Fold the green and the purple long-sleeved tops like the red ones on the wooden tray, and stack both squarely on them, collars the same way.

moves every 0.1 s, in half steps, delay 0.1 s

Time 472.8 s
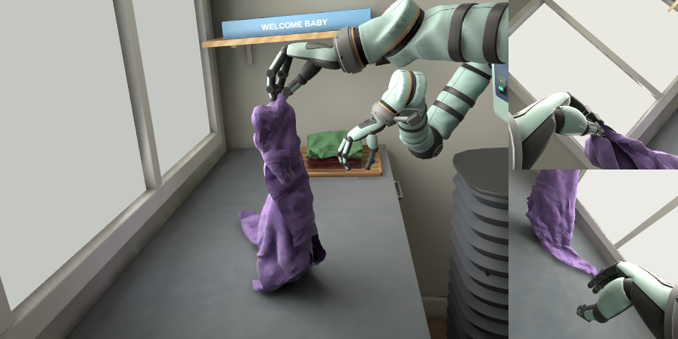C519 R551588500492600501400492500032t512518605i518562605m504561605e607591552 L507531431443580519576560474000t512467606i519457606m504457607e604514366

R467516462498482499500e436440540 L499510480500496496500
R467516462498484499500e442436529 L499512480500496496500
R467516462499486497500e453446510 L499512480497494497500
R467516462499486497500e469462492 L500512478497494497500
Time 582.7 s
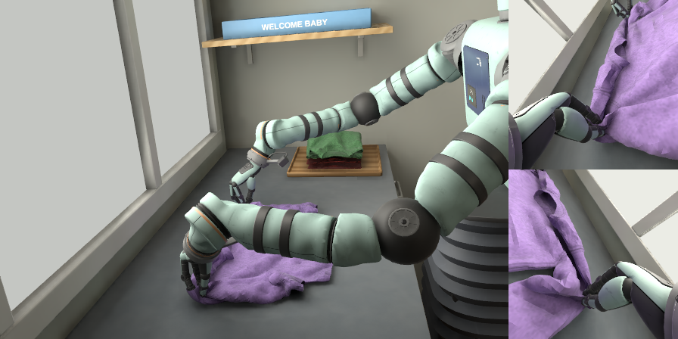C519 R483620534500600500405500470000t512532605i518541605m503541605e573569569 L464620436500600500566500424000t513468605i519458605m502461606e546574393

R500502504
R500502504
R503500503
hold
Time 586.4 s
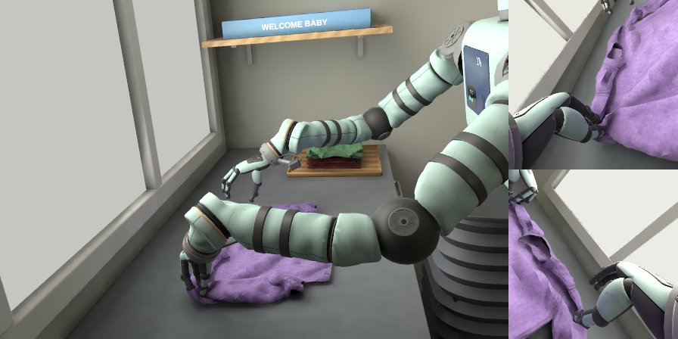C519 R481607516465593494408465484049t513508604i518570605m503570606e580579565 L464620436500600500566500424000t513468605i519458605m502461606e546574393

R495506447497512525500
R494510448499512525500e512534436
R495514451499514525500e513530432
R496516454500514523500
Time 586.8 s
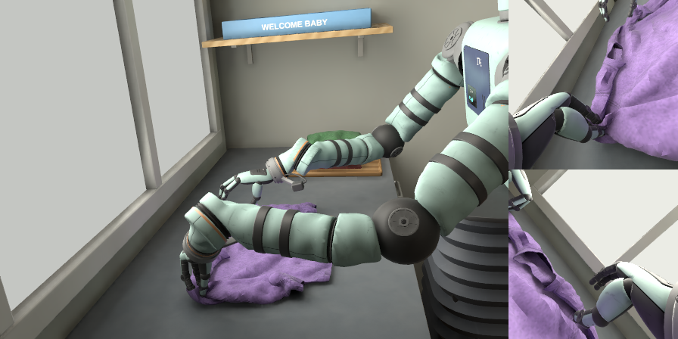C519 R479609504448585496415447494049t513508604i518570605m503570606e583589551 L464620436500600500566500424000t513468605i519458605m502461606e546574393

R497516458500512522500
R499512470501508515500
R500508483501504509500
R500502494500502504500
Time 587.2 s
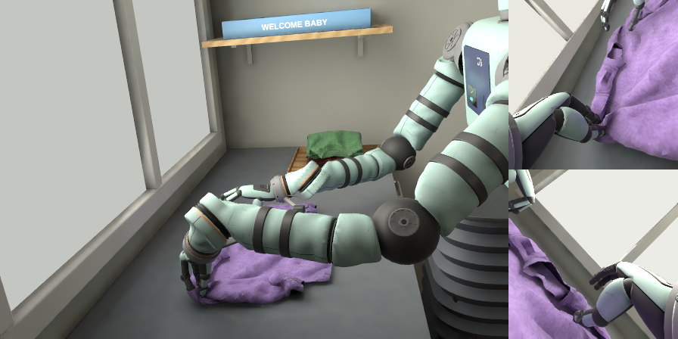C519 R477613496437578500422437501049t513508604i518570605m503570606e586593537 L464620436500600500566500424000t513468605i519458605m502461606e546574393

R502498501
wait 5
R501496503
hold
hold
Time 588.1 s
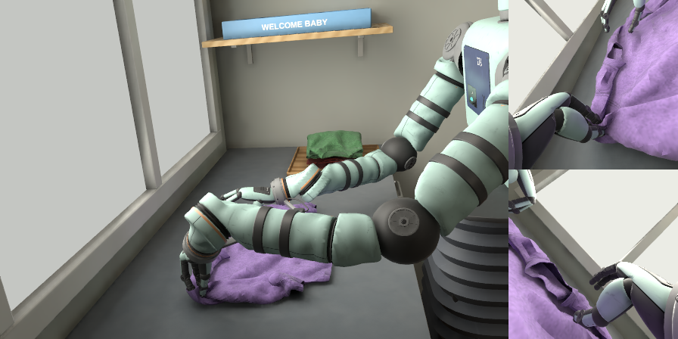C519 R477613496436577501423436501049t513508604i518570605m503570606e586594535 L464620436500600500566500424000t513468605i519458605m502461606e546574393

R503496499
R501496496500498500500
R501496492501494498500
R499498487500492496500
R496498481500488494500
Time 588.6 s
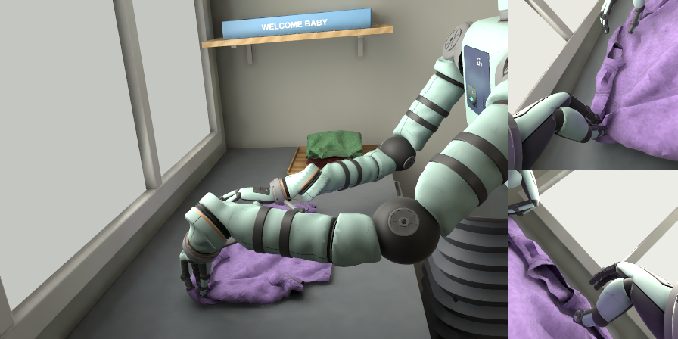C519 R477613494437578499422437499049t513508604i518570605m503570606e586593536 L464620436500600500566500424000t513468605i519458605m502461606e546574393

R495498479501486492500
R495498479501486492500
R496502477499486491500
R494502476498486493500
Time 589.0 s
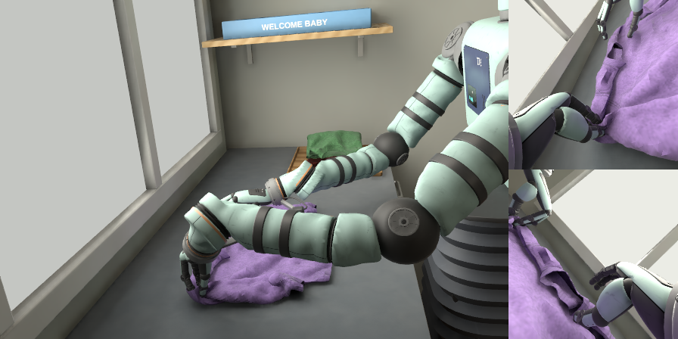C519 R475614489442581494419442490049t513508604i518570605m503570606e582590537 L464620436500600500566500424000t513468605i519458605m502461606e546574393

R493502478500488494500
R494502481502490494500
R494502483501492496500
R495504485500494496500
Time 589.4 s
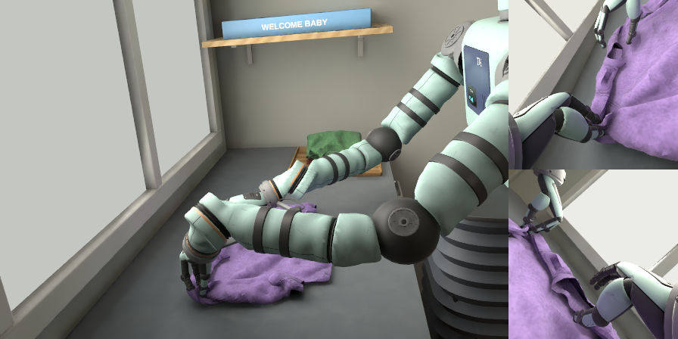C519 R474615484447584490418446483049t513508604i518570605m503570606e577587537 L464620436500600500566500424000t513468605i519458605m502461606e546574393

R496504488499496497500
R492506493
R487510495500498500500
R482510497
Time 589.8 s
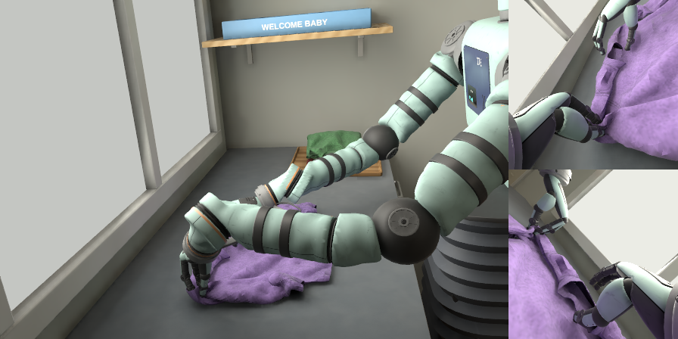C519 R472617481448585488418447481049t513508604i518570605m503570606e574584534 L464620436500600500566500424000t513468605i519458605m502461606e546574393

R479508498
R480502503
R479496505
R478496507
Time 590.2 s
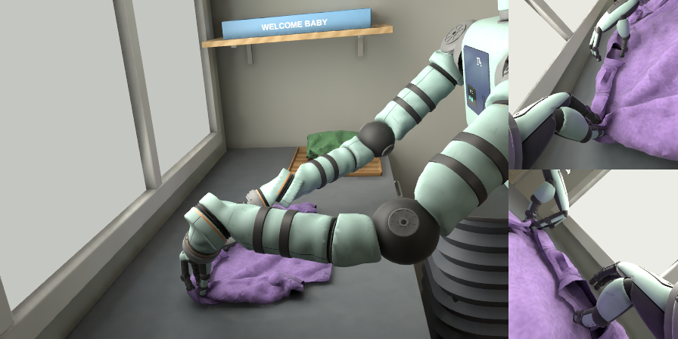C519 R466619481448585488418447481049t513508604i518570605m503570606e571581530 L464620436500600500566500424000t513468605i519458605m502461606e546574393

R477494509
R478492507
R481492506e475466482
R483488506e476466484
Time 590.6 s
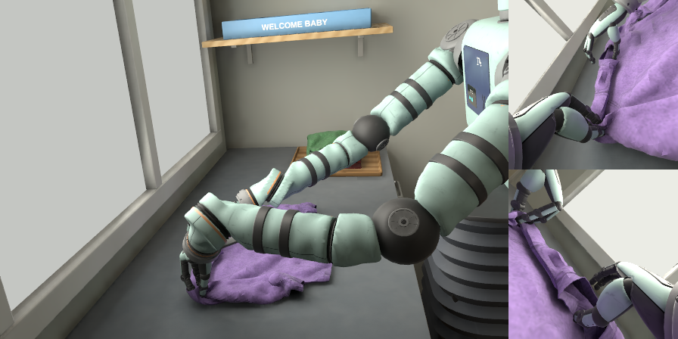C519 R461619482448585488418447481049t513508604i518570605m503570606e566575526 L464620436500600500566500424000t513468605i519458605m502461606e546574393

R483480506e480468486
R485478505e482468485
R487476506
R489474507
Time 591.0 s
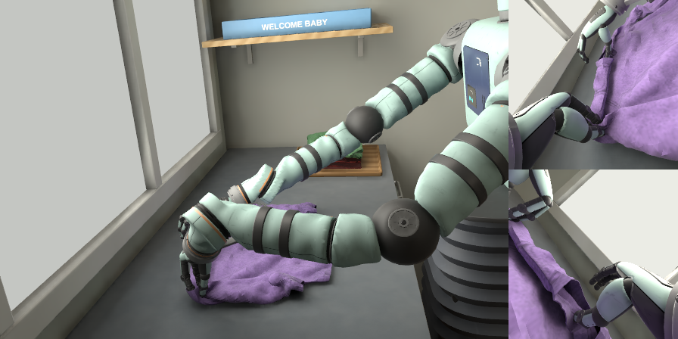C519 R456616483448585488418447480049t513508604i518570605m503570606e562569524 L464620436500600500566500424000t513468605i519458605m502461606e546574393

R489476507
R491480507
R492480505
R493482506
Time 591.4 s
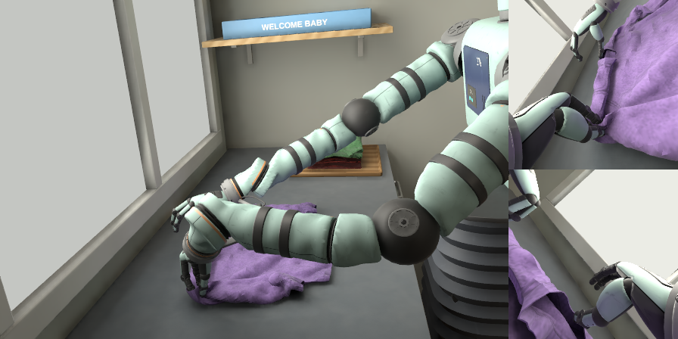C519 R453612484448585488418447481049t513508604i518570605m503570606e559563521 L464620436500600500566500424000t513468605i519458605m502461606e546574393

R498486506e493468463
R502490505e495476473
Re498490489
R507494505
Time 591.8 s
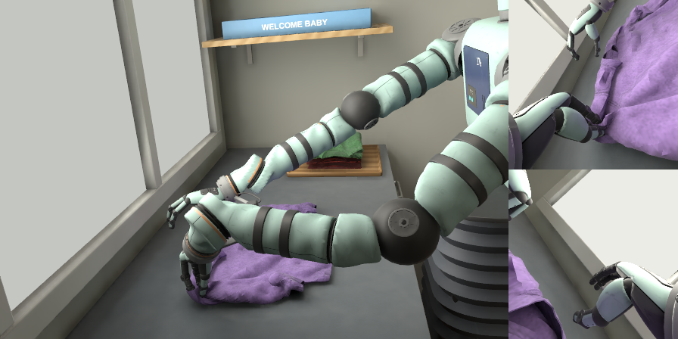C519 R451611484448585488418447481049t513508604i518570605m503570606e558558515 L464620436500600500566500424000t513468605i519458605m502461606e546574393

hold
hold
hold
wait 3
L502500501
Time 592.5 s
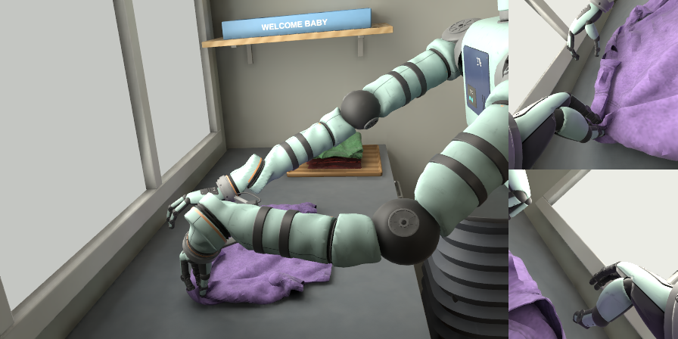C519 R451611484448585488418447481049t513508604i518570605m503570606e558557514 L464620436500600500566500424000t513468605i519458605m502461606e546574393

L501506498
L500506496
L500504496
L500502500
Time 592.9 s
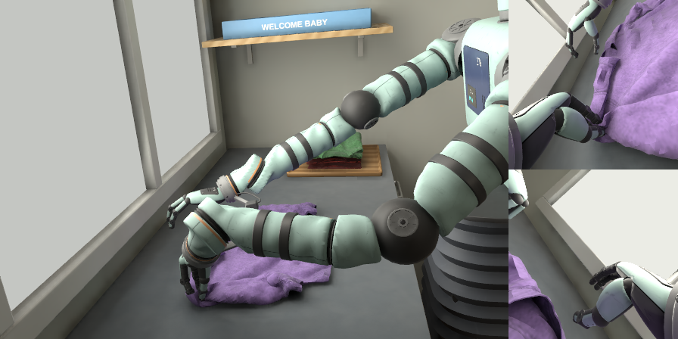C519 R451611484448585488418447481049t513508604i518570605m503570606e558557514 L463621435500600500566500424000t513468605i519458605m502461606e546574394

L502498501
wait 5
Lt502479491i497512494m502506496
Lt501492496i498501498m501497498
Lt500506499i498489500m501485500
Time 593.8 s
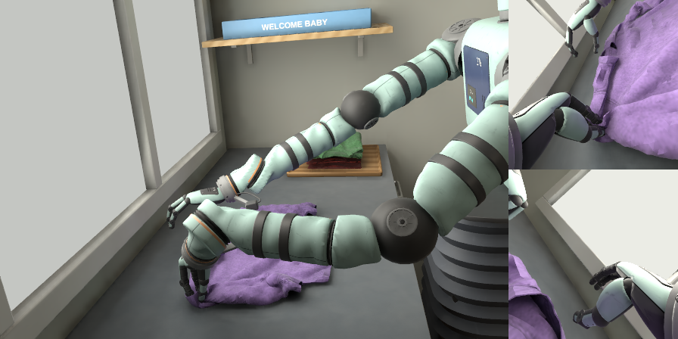C519 R451611484448585488418447481049t513508604i518570605m503570606e558557514 L463622435500600500566500424000t513468605i520459605m502461606e546574394

Lt500512500i498484501m501484500
Lt500514500i499484500m501484500
Lt500509501i499491500m501492500
Lt500503500
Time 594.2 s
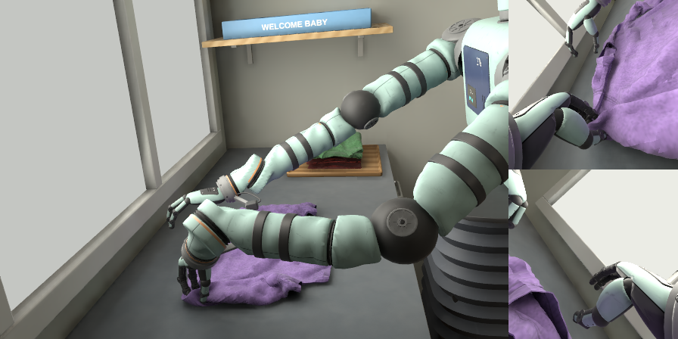C519 R451611484448585488418447481049t513508604i518570605m503570606e558557514 L463622435500600500566500425018t513476604i519445605m503445605e546574394

hold
Lm500501500
hold
hold
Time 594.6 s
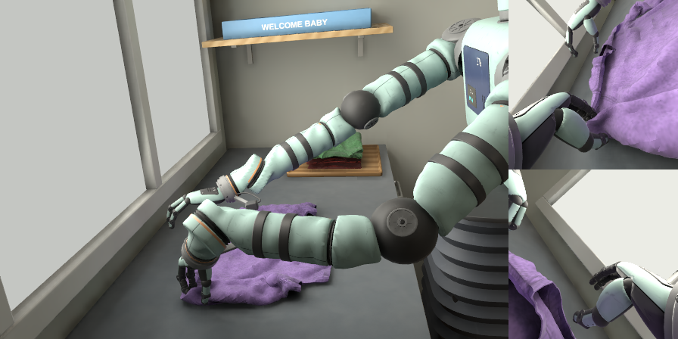C519 R451611484448585488418447481049t513508604i518570605m503570606e558557514 L463622435500600500566500425025t513479604i517442605m504442605e546574394

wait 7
L503496503
hold
hold
hold
R506488507500502500500t500506500i500495500m500495500e502514524 L504492501t500505500i500495500m500495500
